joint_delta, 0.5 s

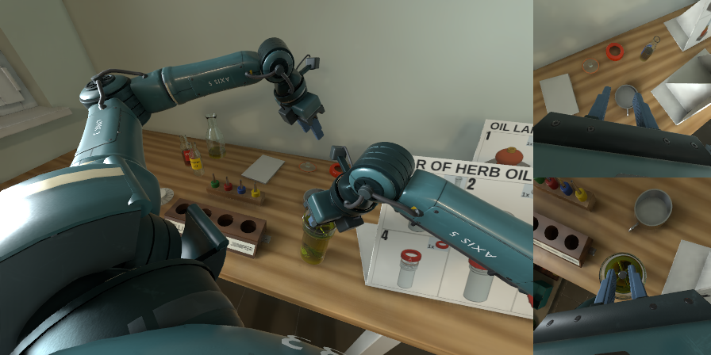R joints 80 -7 -79 93 -112 81 31, 367 201 140, 17 39 -91, 92 -40 0, 23. L joints 118 76 -103 110 -92 69 24, 508 351 252, 57 -12 -81, -20 -98 0, 40. Torso joints 342. Base. Head 48 38. Camera 87 64 482, 53 59 -62, 74 -67 0

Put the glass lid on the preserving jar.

R534499535504534532502500 L366512458403417261450500 B500500500
